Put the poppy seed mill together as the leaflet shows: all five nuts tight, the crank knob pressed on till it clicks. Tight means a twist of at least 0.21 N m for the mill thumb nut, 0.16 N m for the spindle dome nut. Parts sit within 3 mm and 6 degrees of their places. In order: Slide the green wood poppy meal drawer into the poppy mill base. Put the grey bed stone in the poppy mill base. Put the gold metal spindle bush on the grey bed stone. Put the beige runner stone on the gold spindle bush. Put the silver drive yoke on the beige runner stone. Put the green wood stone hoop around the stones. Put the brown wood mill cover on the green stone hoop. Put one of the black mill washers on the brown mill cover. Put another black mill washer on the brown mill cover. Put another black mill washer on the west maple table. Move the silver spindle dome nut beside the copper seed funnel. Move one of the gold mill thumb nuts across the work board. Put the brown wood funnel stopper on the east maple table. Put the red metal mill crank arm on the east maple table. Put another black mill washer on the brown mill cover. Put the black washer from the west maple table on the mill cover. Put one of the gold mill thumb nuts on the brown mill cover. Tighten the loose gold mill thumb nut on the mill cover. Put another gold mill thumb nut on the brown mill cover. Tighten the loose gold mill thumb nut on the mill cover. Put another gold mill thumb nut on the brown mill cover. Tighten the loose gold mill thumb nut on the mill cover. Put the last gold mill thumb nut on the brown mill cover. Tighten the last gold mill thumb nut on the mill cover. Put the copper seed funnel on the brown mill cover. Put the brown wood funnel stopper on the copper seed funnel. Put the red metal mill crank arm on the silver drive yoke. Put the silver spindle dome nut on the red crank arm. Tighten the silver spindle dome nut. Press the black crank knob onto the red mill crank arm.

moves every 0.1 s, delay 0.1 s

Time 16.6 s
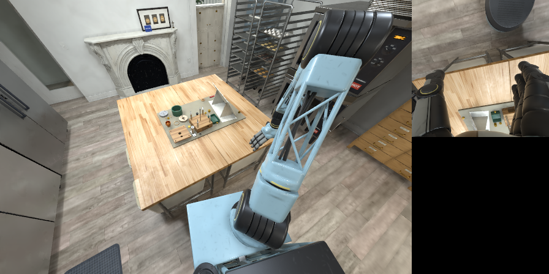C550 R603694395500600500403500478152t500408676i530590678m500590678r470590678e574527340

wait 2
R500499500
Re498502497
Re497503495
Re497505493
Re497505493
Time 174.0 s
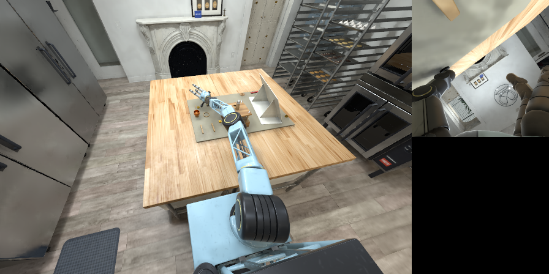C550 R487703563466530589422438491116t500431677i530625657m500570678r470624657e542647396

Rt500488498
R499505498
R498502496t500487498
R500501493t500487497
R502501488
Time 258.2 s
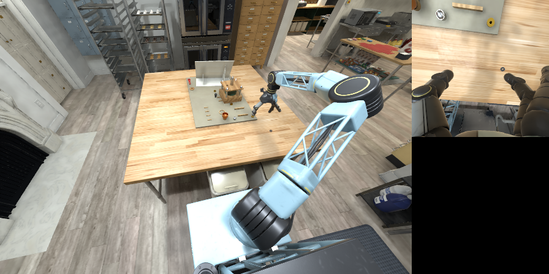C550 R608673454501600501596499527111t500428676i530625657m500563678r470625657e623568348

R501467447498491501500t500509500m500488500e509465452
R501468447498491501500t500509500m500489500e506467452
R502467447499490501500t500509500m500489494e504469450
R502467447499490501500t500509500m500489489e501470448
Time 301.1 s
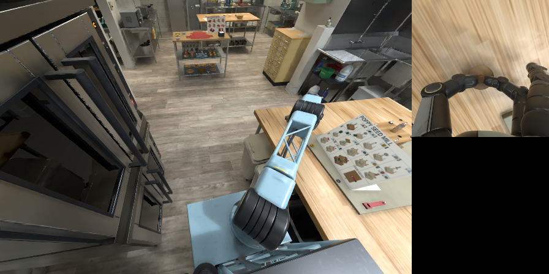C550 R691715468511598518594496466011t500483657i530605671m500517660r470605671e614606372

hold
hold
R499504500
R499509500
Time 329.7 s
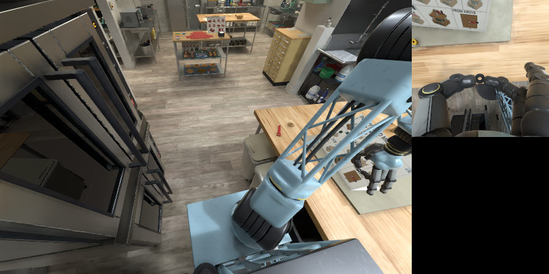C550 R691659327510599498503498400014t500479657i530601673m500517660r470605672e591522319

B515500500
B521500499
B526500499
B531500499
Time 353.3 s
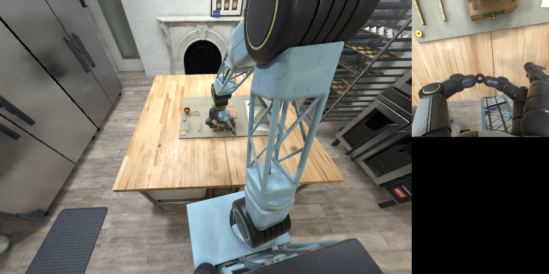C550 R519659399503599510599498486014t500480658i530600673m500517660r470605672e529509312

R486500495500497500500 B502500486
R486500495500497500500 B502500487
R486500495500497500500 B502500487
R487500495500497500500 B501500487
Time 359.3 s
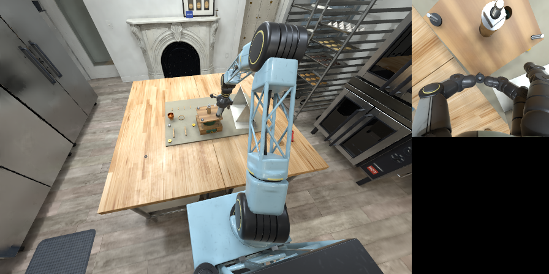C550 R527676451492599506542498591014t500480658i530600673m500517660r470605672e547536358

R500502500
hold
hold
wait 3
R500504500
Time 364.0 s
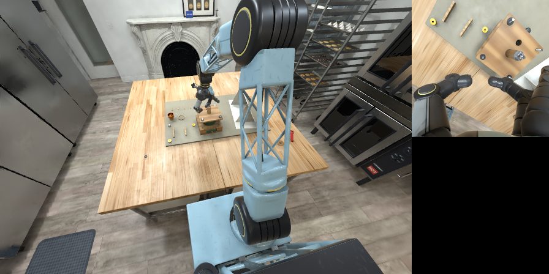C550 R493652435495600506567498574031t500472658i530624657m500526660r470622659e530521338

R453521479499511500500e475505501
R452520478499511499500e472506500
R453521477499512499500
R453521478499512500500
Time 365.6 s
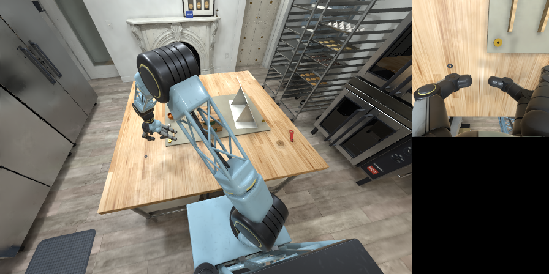C550 R414687398501600501599499514031t500472658i530624657m500526660r470622659e476542336

R457522480500510501500
R461524481500510501500
R465525483500509501500
R470527486500507501500
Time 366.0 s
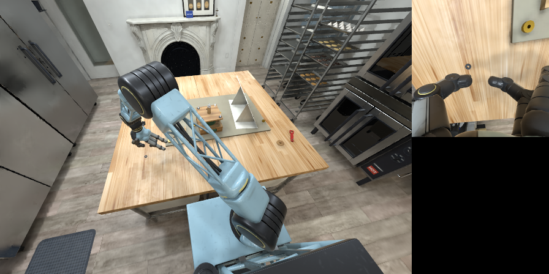C550 R396697390500600501600500499031t500472658i530624657m500526660r470622659e463551332

R476529489500505500500
R486527493500504500500
R493522496500502501500
R498512499
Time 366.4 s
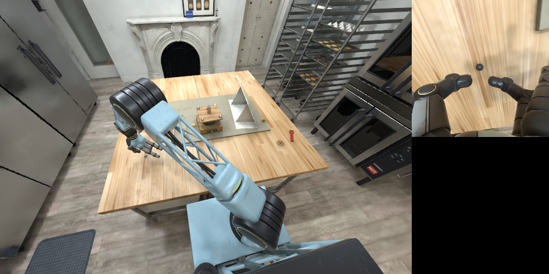C550 R388709386501600500600499491031t500472658i530624657m500526660r470622659e454562331

hold
hold
hold
hold
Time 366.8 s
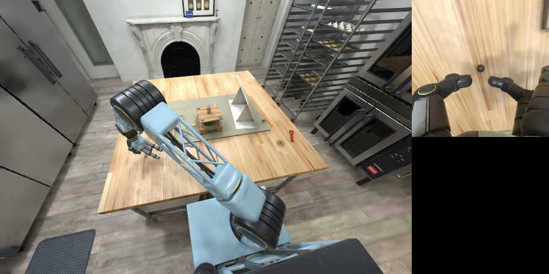C550 R387711385500600500600500491031t500472658i530624657m500526660r470622659e452563332

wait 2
R502509501
R503519501
R503525501
R502523501e496515510
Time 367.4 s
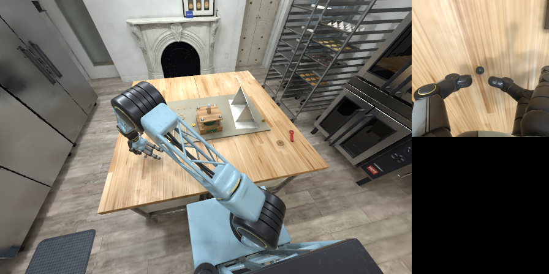C550 R388715386500600500600500491031t500472658i530624657m500526660r470622659e451566333

R501518501
R501512501
R500505499
hold
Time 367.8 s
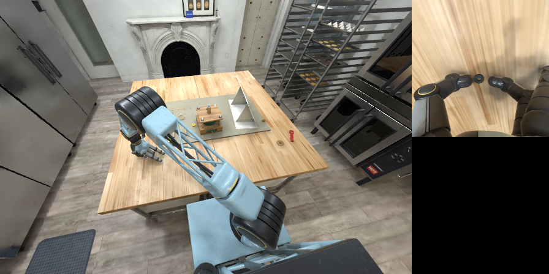C550 R388722386500600500600500491031t500472658i530624657m500526659r470622659e450571335

hold
Rt500501501m500499501r500502498
Rt500505501m500496501
Rt500508501m500492501
Rt500511500m500490500r500503497
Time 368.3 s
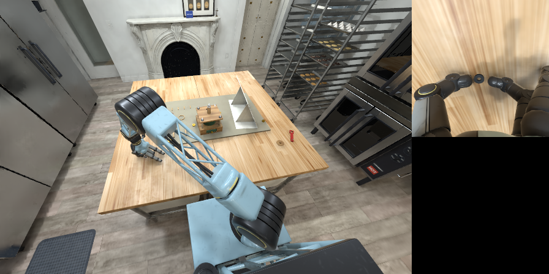C550 R388722386500600500600500491029t500473658i530624657m500525660r470622660e450571335

R501503500t500500499m500499499
Rt500501499i500494505m500497498r500499500
Rt500500499i500493506m500497498r500496504
Rt500501500i500492506r500493505
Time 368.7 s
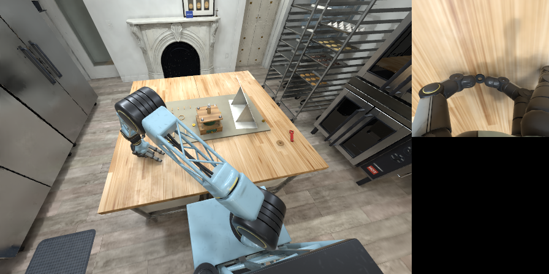C550 R388723386500600500600500491016t500479657i530623658m500518659r470621660e450571336

Rt500502500i500492506m500497500r500493506
Ri500492506r500492506
Ri500492506r500492506
R500502500t500503499i500492506m500497499
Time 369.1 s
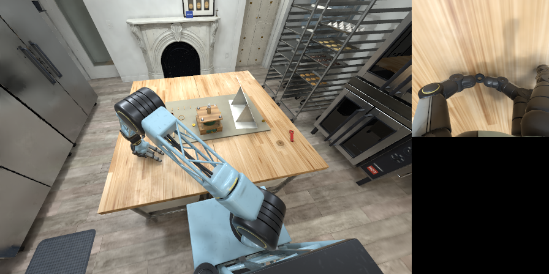C550 R388722386501600500600499491014t500479657i530618662m500516659r470619662e449571335

R499499500r500492506
R499495500i500492505m500496499
R499492500t500503499i500492505r500492506
R500487500i500492505
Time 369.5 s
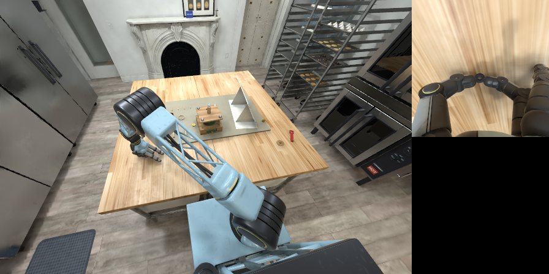C550 R388721386502600500600498491013t500480657i530613666m500516659r470614666e450570335

R502476501i500492505m500495498r500498501
R504464503t500503499i500492504r500501499
R509454507500501500500
R515450512499502500500i500497502r500498501
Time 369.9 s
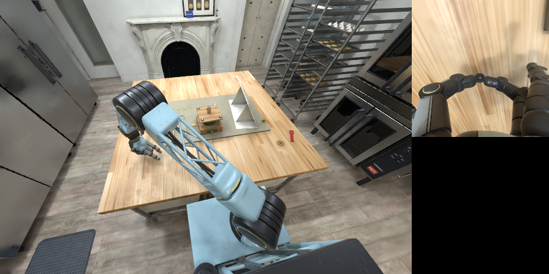C550 R389712387500600501600500491013t500480658i530603672m500516660r470609670e453563333

R523452517499502500500
R531458523500503500500
R537466528500504499500r500496502
R540473530499504499500e527482511
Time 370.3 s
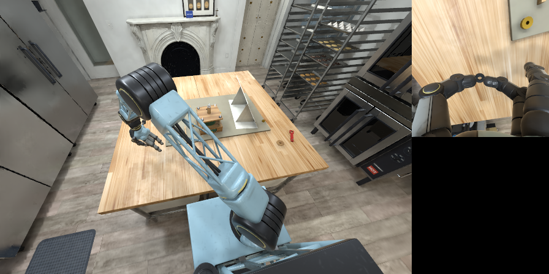C550 R398692393499600501599501488013t500480658i530600674m500516660r470607670e463550332

R542478532499504500500e528485513
R544481533500504500500r500496502e526488512
R544482533500504499500e524490511
R543482533500505499500
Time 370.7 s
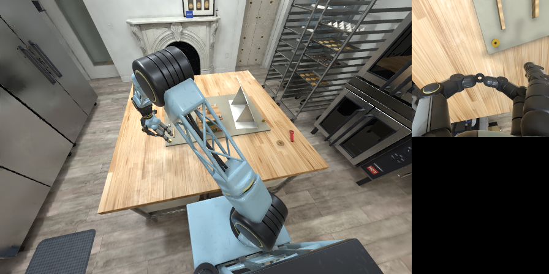C550 R415682406499600500598501482013t500480658i530600674m500516660r470603672e474543336

R544483533500505500500
R544483533500504500500
R544482533500504500500
R543483533500505499500
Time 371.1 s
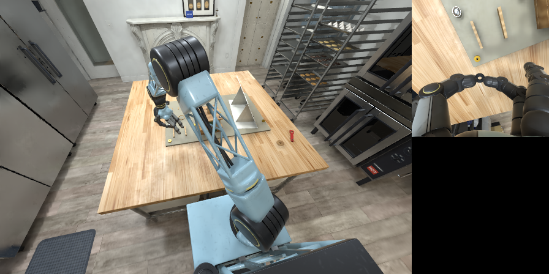C550 R434675420500600500597501475013t500480658i530600674m500516660r470601674e484539341

R544483533500505499500
R544482533500504500500
R544482533500504500500
R544482533500504500500
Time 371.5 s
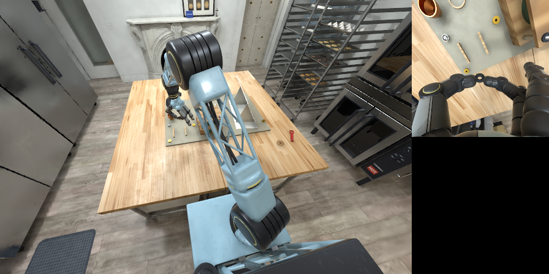C550 R452667434500600500595500469013t500480658i530600674m500516660r470601674e493538345

R543483533500505500500
R544483533500505500500
R544483533500504500500e521504516
R544483532500504499500e521505516
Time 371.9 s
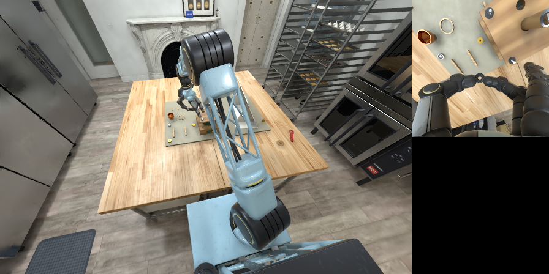C550 R471660448500600500593500462013t500480658i530600674m500516660r470601674e501538350

R544483533500504499500
R544483533500504500500
R544483533500505500500
R545484532500505500500
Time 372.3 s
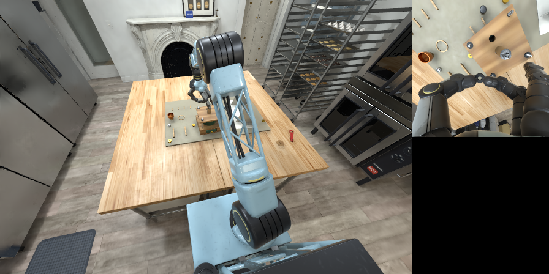C550 R489652462500600500590500457013t500480658i530600674m500516660r470601674e510541357

R544489533501504500500
R544496533501504500500
R541513530500504500500
R535528527500504500500
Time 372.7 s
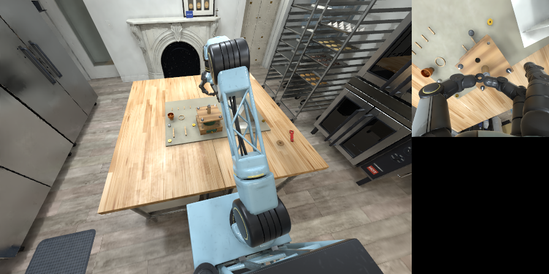C550 R508648476500600500587500451013t500480658i530600674m500516660r470601674e517548366

R524542518
R513547510501502500500
R505540503
R501527501
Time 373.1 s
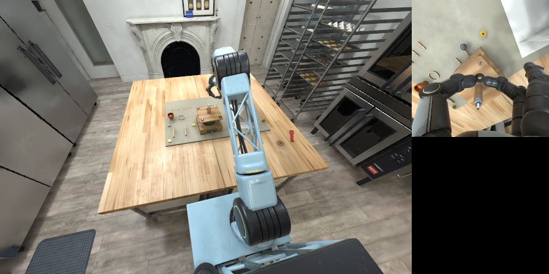C550 R519663485500600499585499448013t500480658i530600674m500516660r470601674e522559375

R500514499
hold
hold
R500499500
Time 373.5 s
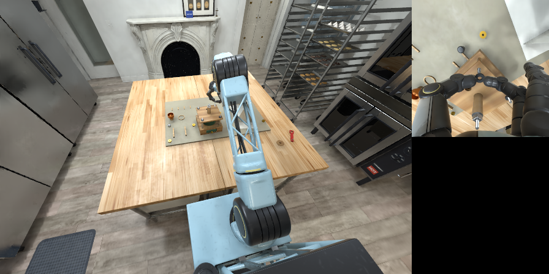C550 R520671485500600500585500447013t500480658i530600674m500516660r470601674e521562377

hold
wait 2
R499506500
R499512501
R499513501
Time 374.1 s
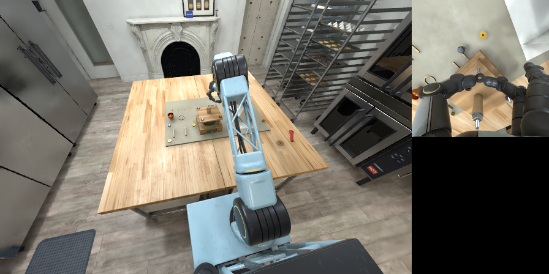C550 R519671485500600500585500447013t500480658i530600674m500516660r470601674e521562377

R499509501
R500507500
R500507500
R500505500
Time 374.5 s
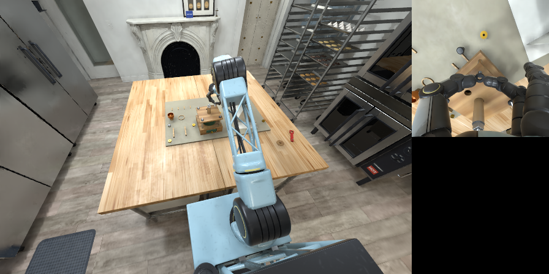C550 R519676485500600500585500447013t500480658i530600674m500516660r470601674e521564378

hold
hold
hold
hold
Rt500503499m500494497
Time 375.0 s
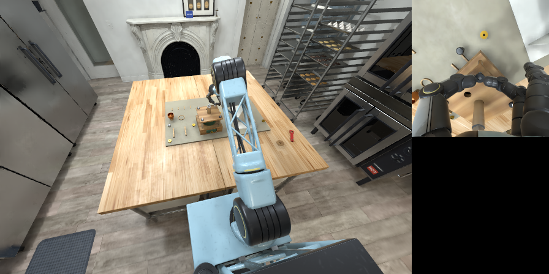C550 R519677485500600500585500447013t500480658i530600674m500516660r470601674e521565379

hold
hold
R500504500
R500509500
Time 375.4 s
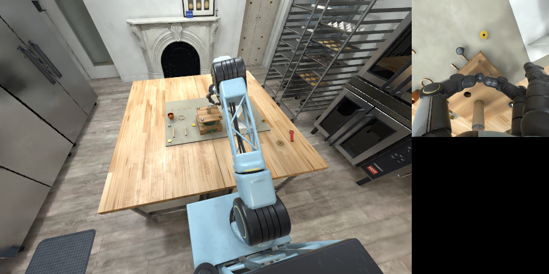C550 R519677485500600500585500447013t500480658i530600674m500516660r470601674e521565379

R500511500
R500508500
hold
R500501500
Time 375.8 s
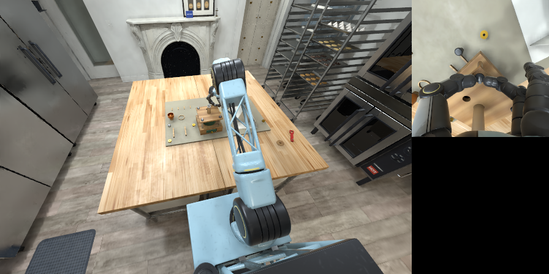C550 R519681485500600500585500447013t500480658i530600674m500516660r470601674e521566380

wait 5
Rt500502499m500497498
Rt500500501m500499500
Rt500499500m500501500
hold
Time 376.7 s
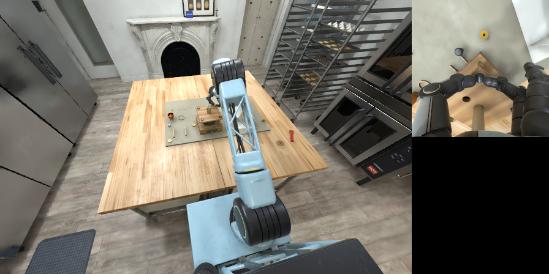C550 R519681485500600500585500447013t500480659i530600674m500516660r470601674e521566380

Rt500498500m500502500
Rt500497500i500506497m500504500r500506497
Rt500494499i500515491m500507500r500514491
Rt500492499i500516490m500509500r500516489
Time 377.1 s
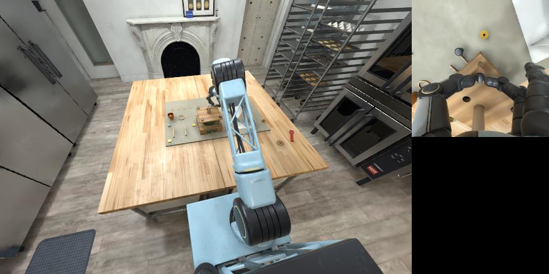C550 R519681485500600500585500447018t500477659i530603673m500519660r470604672e521566380

Rt500492499i500514490m500510500r500515489
Rt500494500i500510492r500511492
Ri500508493r500507494
hold
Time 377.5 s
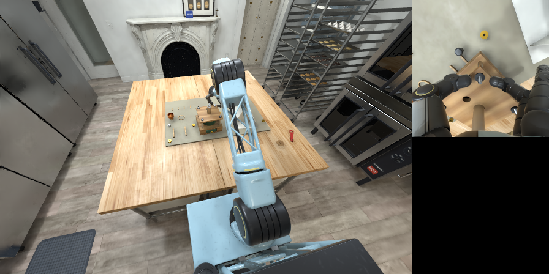C550 R519681485500600500585500447036t500469657i530621661m500529660r470623659e521566380

Rr500501499
Rr500503497
Rr500503497
Rr500505496
Rr500503497
hold
Rr500505496
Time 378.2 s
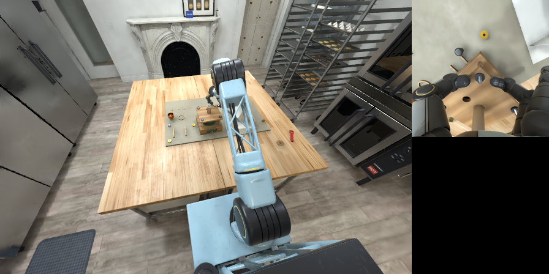C550 R519681485500600500585500447039t500468658i530624657m500530660r470620661e521566380

R500494499r500503497
R500484499
R496472498500494500500r500505496
R490463496498485501500r500505496
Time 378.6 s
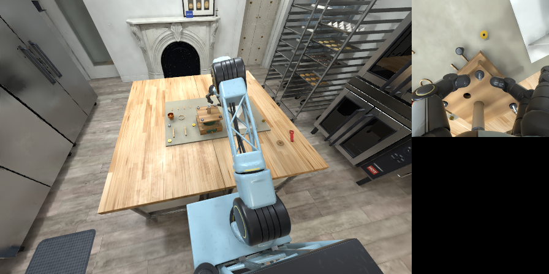C550 R519677485500600500585500448039t500468658i530624657m500530660r470619662e521565379

R483469492497475501500
R478484490496467500500r500503497
R475497489495463500500
R473502489495462500500
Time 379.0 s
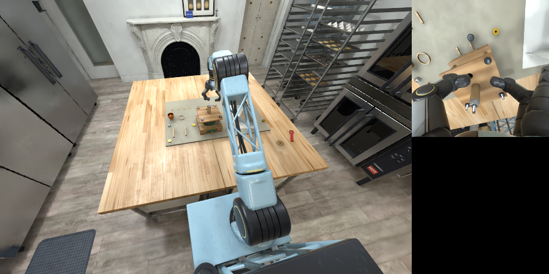C550 R511666482501600496599499485039t500468658i530624657m500530660r470624658e521560376

R473503488496462499500e496503501
R473502487496462498500
R473501488496462498500
R472502488496462497500
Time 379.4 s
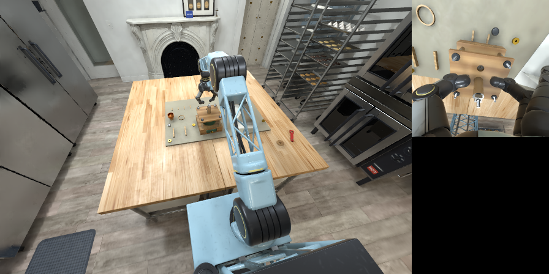C550 R500667477506599491591498541039t500468658i530624657m500530660r470625657e519561376

R473502487497462497500
R473502487498462496500
R473501487498462496500
R473502487499462496500
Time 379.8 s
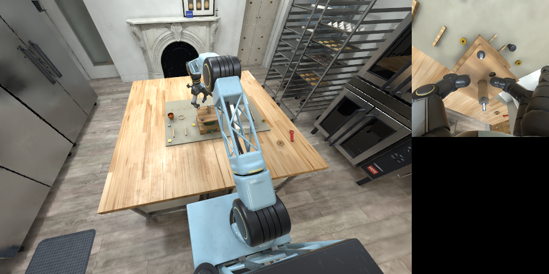C550 R489668471516598494554496584039t500468658i530624657m500530660r470625657e513560374

R473502487500462496500
R474502487500462495500
R475512487501465496500
R480530490501471497500e494499497
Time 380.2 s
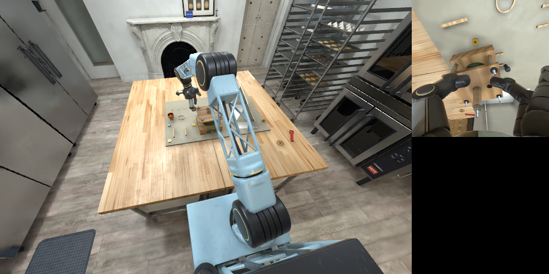C550 R477669466523597504500496600039t500468658i530624657m500530660r470625657e507556369

R487544493501480498500e494510506
R495553497
R498554499
R500553499
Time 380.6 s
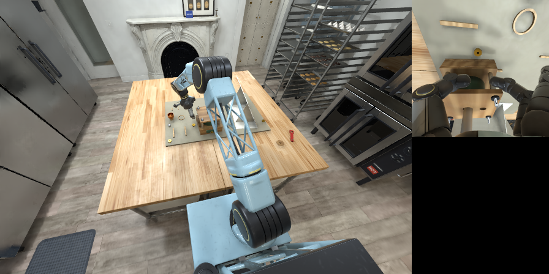C550 R473689464524596511476495597039t500468658i530624657m500530660r470625657e504559370

R501545500500500500500
R501534500
R500520500
hold
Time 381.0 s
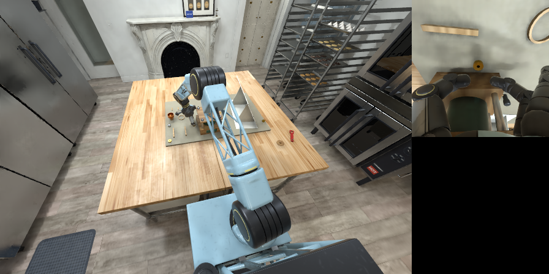C550 R473706464524596510476496597039t500468658i530624657m500530660r470625657e501570375

hold
hold
hold
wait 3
R500510499
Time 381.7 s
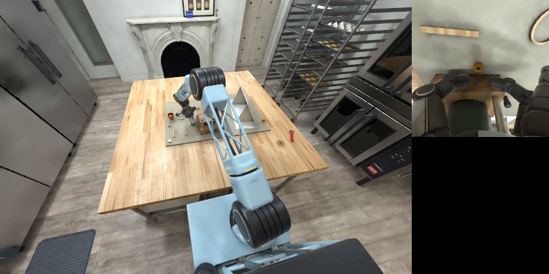C550 R473707464524596511476495597039t500468658i530624657m500530660r470625657e500571376

R500520498
R500526498
R500523500
R500518500
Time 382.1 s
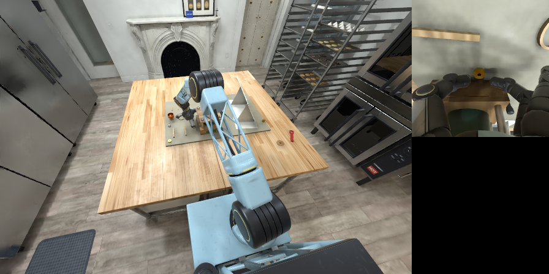C550 R473714463524596510476496597039t500468658i530624657m500530660r470625657e499575377

R500512500
R500506500
hold
hold
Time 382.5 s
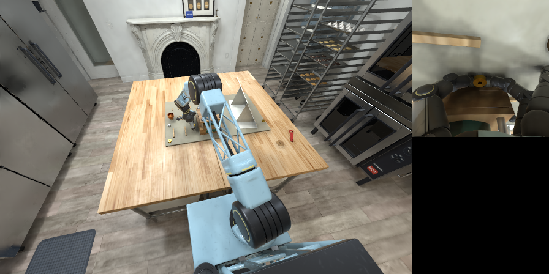C550 R472718464524597510476496597038t500468657i530624657m500530660r470625657e498578379

Rt500500502
hold
hold
Rt500500503
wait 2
R499504500t500502501m500497500
R498503500t500506501m500493500
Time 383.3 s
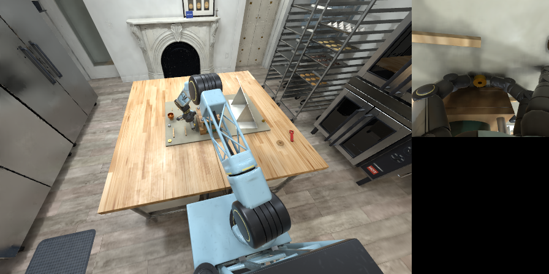C550 R472718463524597510476496597038t500469657i530624657m500530660r470625657e498578379

Rt500509501m500495500
Rt500504500m500495500
Rt500502500m500495500
Rt500502500
